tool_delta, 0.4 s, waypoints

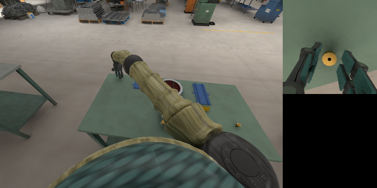R -239 735 899, 0 100 0, -71 0 70, 42. Base. Camera 777, 0 76 65, 100 0 0

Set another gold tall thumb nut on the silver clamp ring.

R500500503500500500460 B500500500
